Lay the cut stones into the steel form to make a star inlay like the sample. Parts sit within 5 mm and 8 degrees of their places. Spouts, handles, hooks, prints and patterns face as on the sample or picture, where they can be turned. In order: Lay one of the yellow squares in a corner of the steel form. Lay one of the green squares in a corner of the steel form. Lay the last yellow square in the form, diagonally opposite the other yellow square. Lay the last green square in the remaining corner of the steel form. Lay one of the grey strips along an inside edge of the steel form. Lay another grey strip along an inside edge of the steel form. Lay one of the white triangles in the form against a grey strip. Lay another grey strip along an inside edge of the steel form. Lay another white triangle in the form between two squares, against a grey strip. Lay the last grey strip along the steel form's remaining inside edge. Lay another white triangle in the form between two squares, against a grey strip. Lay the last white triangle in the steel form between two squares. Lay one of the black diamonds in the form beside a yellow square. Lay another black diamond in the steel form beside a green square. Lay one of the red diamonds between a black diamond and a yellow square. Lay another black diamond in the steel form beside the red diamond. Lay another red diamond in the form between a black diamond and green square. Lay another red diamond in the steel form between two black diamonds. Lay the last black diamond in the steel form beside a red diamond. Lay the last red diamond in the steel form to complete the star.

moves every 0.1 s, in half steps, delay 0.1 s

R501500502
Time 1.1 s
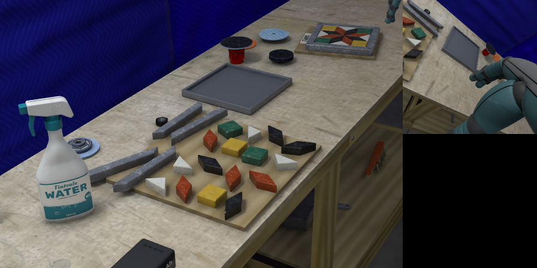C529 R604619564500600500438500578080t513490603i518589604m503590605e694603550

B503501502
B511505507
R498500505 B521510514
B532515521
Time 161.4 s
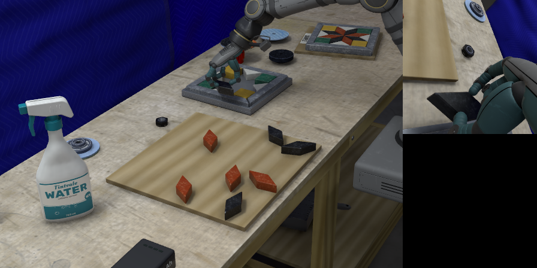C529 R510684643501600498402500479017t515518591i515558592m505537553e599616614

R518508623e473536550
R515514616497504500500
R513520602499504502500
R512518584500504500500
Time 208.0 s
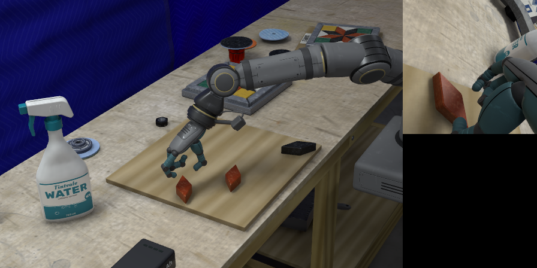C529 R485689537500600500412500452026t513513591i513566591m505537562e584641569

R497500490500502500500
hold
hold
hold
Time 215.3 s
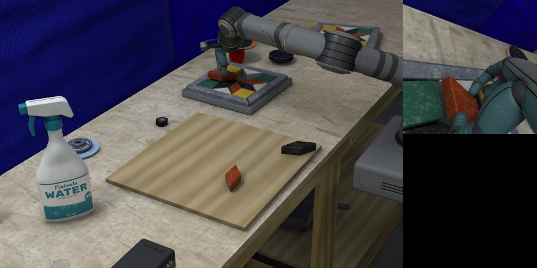C529 R509690671497600500486500599017t514518592i515558593m505538553e574644592

R500516503
R499516502500498500500
R500514503
hold
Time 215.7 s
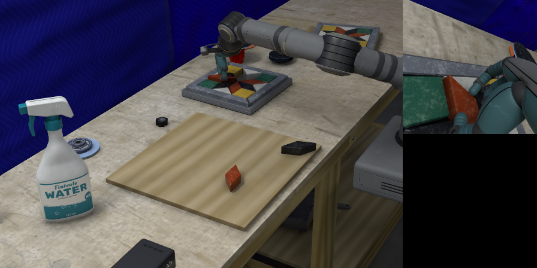C529 R509694671497600500485500599017t514518592i515558593m505538553e574645591

R502502501
hold
hold
hold
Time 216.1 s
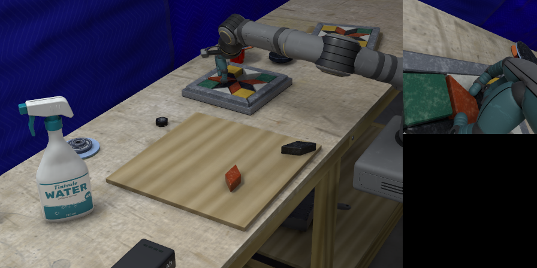C529 R509695671497600500485500599017t514518592i515558593m505538553e574645591

Re506482509
Re513464520
R500498503e518452529
Re520454533
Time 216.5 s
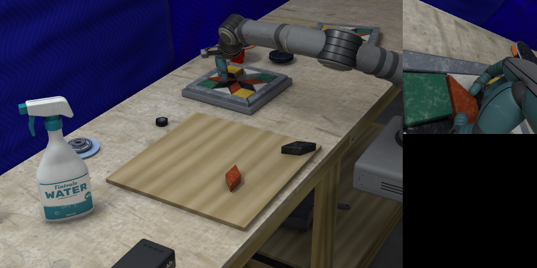C529 R509695671497600500485500599017t514518592i515558593m505538553e576640594

Re521458536
Re521462536
Rt501508497i501492497e520466537
Rt500504499i500496499e516476529
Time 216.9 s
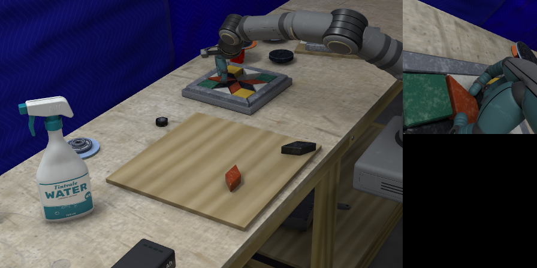C529 R509695671497600500485500599017t514518592i515558593m505538553e580633601

R502500501t500499500i500501500
hold
R501498498t500498500i500502500
R493486490t499494499i499507499m500499503
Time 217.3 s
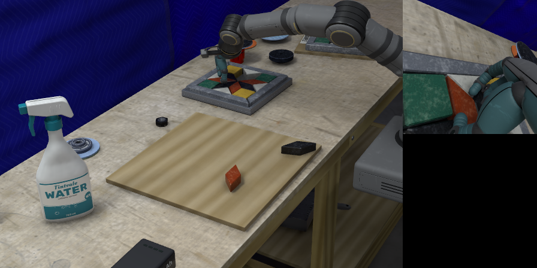C529 R509695671497600500485500599019t514517592i514559593m505538553e581631603

R482470477498496499500i499508499m500500505
R472460454496494499500t499497499i499506499m500500505
R469460432491490498500m500500505
R474470408484490495500m500499504
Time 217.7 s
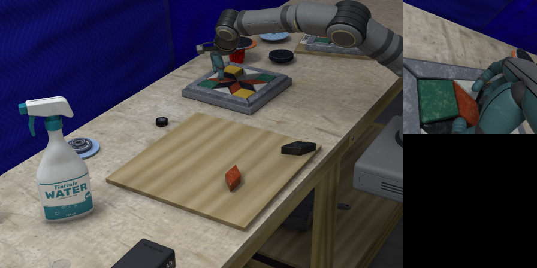C529 R504688663498600497482502598027t513512591i513566592m505537559e581631601

R480484393478488493500m500499504
R487494383472486491500i500499500
R497498383469486492500
R509498382467488490500
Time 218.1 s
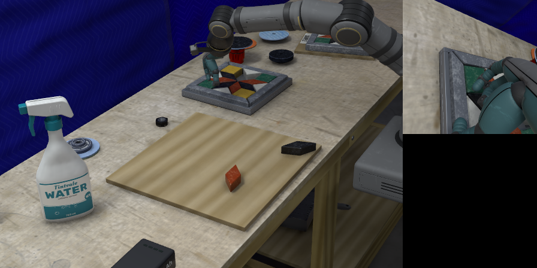C529 R502686641503598481474519595026t513512590i513566592m505536562e583628598

R517500383467488490500
R526500385473488490500
R533500385479488492500
R542500387486488495500
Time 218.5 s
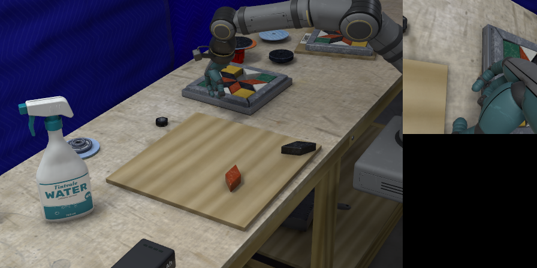C529 R507686616512593464468538587026t513512590i513566592m505536562e587624594

R551498388492490497500
R559498392504490501500
R566498395515490504500
R577498400526490509500
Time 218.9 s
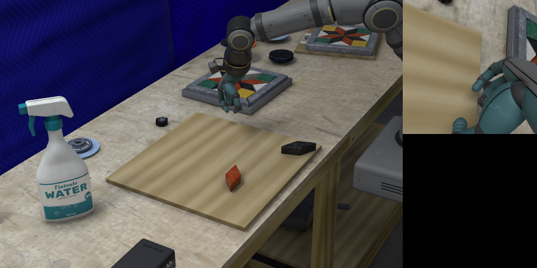C529 R516686597513594467463535586026t513512590i513566592m505536562e599615587

R587498407534492515500
R595500416537492518500
R602504424535492516500
R600508440529492512500
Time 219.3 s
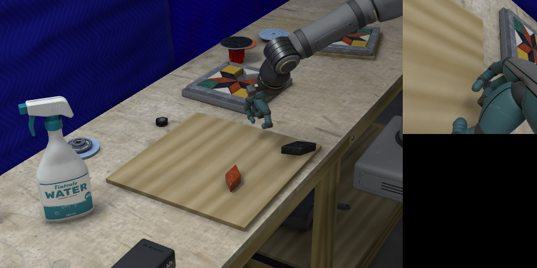C529 R534687581504599489455512589026t513512590i513566592m505536562e616608584

R591512455521492508500
R575512473514494505500
R559508484
R538504496
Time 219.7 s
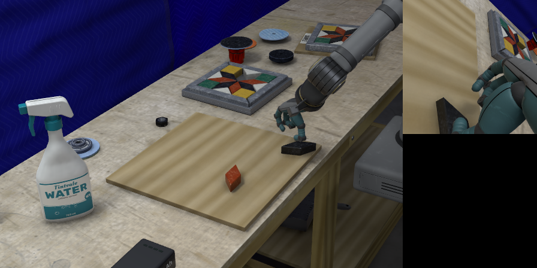C529 R548689575500600500451500587026t513512590i513566592m505536562e624605589

R517502500500500500500
hold
hold
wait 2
R500514503
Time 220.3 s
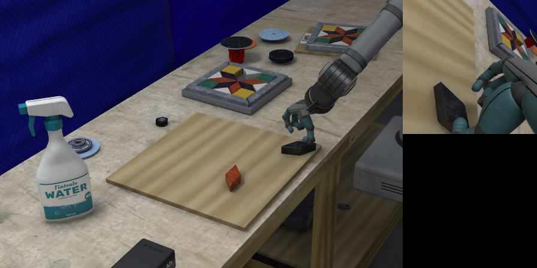C529 R551689575500600500451500587026t513512590i513566592m505536562e624605590

R502526501498500499500
R502532501
R500526503
R500516503
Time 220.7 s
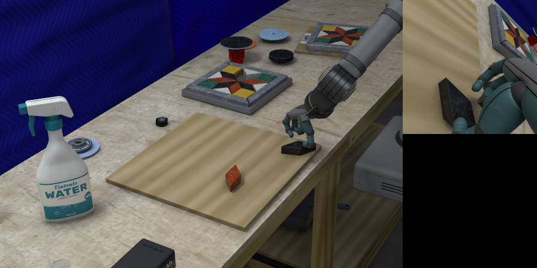C529 R551694575500600500451500587026t513512590i513566592m505536562e623606588

hold
hold
hold
Rt501505500i501495500
hold
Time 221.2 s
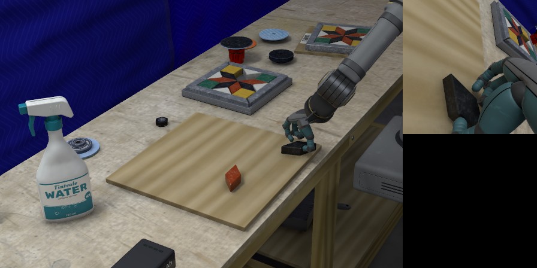C529 R551695575500600500451500587026t513513590i513566592m505536562e623606587

Ri501495500
Ri500495500
Ri500495500
Rt500502500i500495500
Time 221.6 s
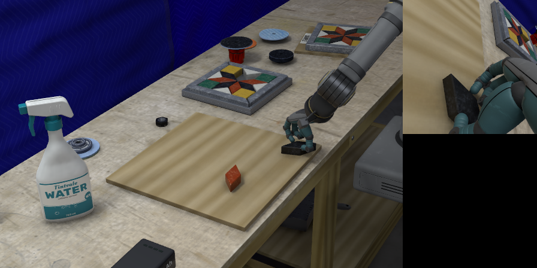C529 R551695575500600500451500587018t514517591i514559592m505536562e623606587

Rt500500499i500498499
Rt500503499i500497498m500500499
Ri501496498m500500497
Rt500505499i501494498
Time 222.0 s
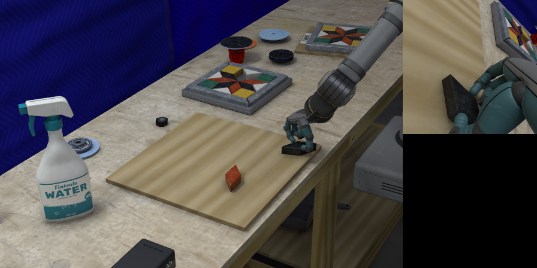C529 R551695575500600500451500587017t514518591i514558592m505536561e623606587

R499492502t500505499i501493498m500500497
R499478502t500506498i501492497m500500497
R489464504500498500500i501491497
R476452509500496500500t501507497m500500497
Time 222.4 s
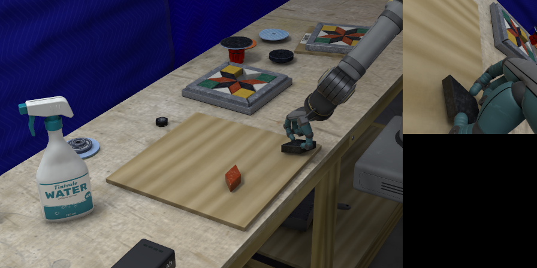C529 R550692575500600500451500587017t514518591i514558592m505536558e624605589

R454452521500494500500
R435458537500492500500
R422472557500490500500t500508497m500500498
R421486576499490502500
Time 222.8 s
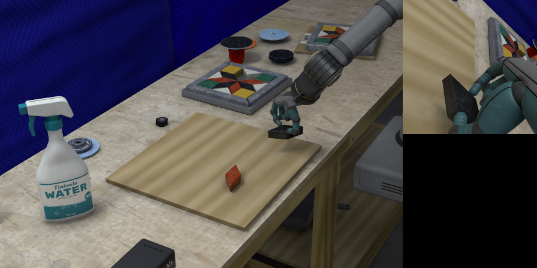C529 R539684580500600499447501585017t514518591i514558592m505536555e622606589

R425494591500488503500
R430498600500488503500m500501499
R437498608500488503500
R446500612499488502500
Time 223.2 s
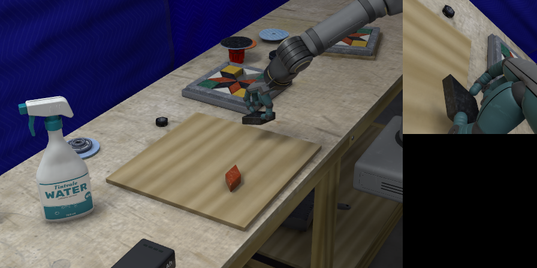C529 R526684598500600500441500581017t514518591i514558592m505537554e616607589

R455500616499488502500
R463498620499488502500
R470498620500490503500
R476498622500490503500
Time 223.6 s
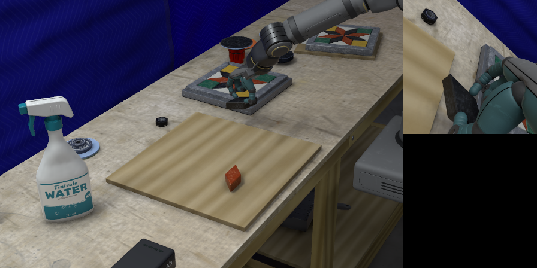C529 R518684619499600499435501576017t514518591i514558592m505537553e611609592

R485500624499488502500
R492498624499488502500
R499498624499488502500
R506498622500486503500
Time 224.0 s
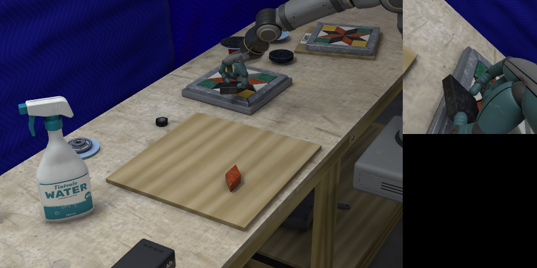C529 R516684642499600498430501571017t514518591i514558592m505537553e606610599

R516502622500486503500
R527508620499486502500
R536514612500486500500
R544518595500484500500
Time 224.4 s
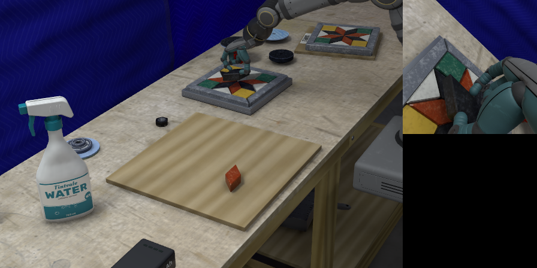C529 R520685664498600497423501564017t514518591i514558592m505537553e604612610

R546516569500486503500
R545514544499490502500
R534508521500494500500
R520504507
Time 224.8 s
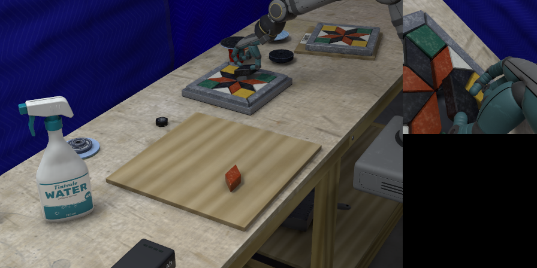C529 R528688674498600497419500559017t514518591i514558592m505537553e608611616

hold
R502500501
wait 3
Rt499507497i502490496m500501499
R500500500
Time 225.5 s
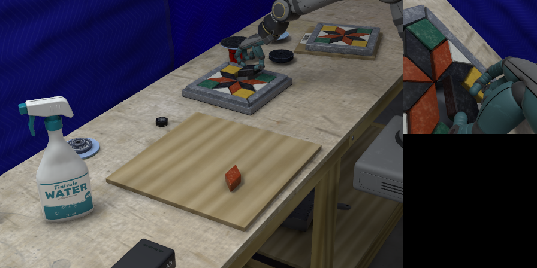C529 R529688674498600497419500558017t514518591i514558592m505538553e608611616

hold
hold
R500506500
R500510500502500501500
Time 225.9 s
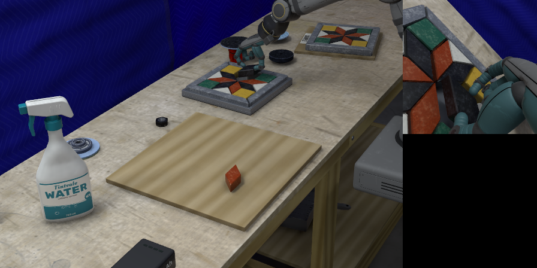C529 R529689674498600497419500558017t513518591i515558592m505538553e608611616

R502514501
R502514501
R502516501
R500516500
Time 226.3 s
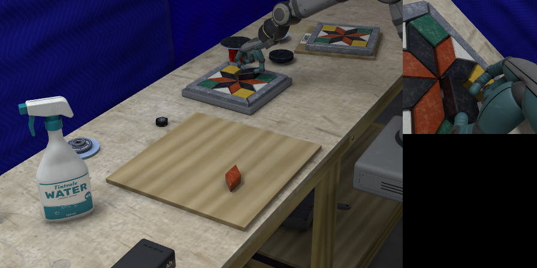C529 R529692674498600498419499558017t513518591i515558592m505538553e608611617

R500516500
R500514500
hold
R502504501
